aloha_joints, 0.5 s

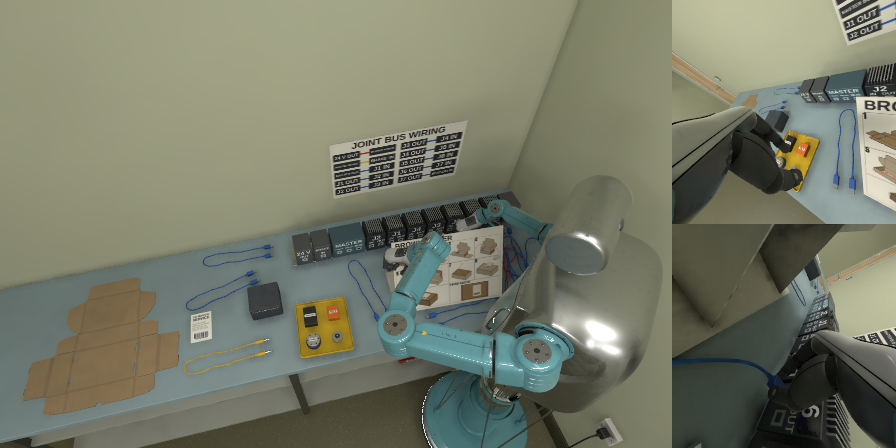R joints -6 25 15 79 59 -51 -85, 386 -430 61, 24 -23 -94, 70 72 0, 3, tips 16 34 124, 16 59 125, 6 45 63. L joints 77 18 -87 107 40 -99 97, 454 38 336, 0 0 -100, -98 -22 0, 17, tips 15 -25 124, 15 -69 125, 7 -43 74. Torso joints 532. Base. Camera 156 728 1492, 38 -50 -78, -83 -55 -5
[1.348, 0.319, -1.518, 1.874, 0.706, -1.720, 1.697, 0.17, 0.015, -0.025, 0.124, 0.015, -0.069, 0.125, 0.007, -0.043, 0.074, -0.098, 0.435, 0.258, 1.387, 1.032, -0.893, -1.479, 0.03, 0.016, 0.034, 0.124, 0.016, 0.059, 0.125, 0.006, 0.045, 0.063, 0.532, 0.000, 0.000, 0.000]

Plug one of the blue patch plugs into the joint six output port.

[1.348, 0.319, -1.518, 1.874, 0.706, -1.720, 1.697, 0.17, 0.015, -0.024, 0.124, 0.015, -0.069, 0.125, 0.006, -0.044, 0.074, -0.100, 0.442, 0.269, 1.356, 1.074, -0.886, -1.523, 0.00, 0.018, 0.051, 0.118, 0.019, 0.041, 0.118, 0.006, 0.044, 0.063, 0.532, 0.000, 0.000, 0.000]
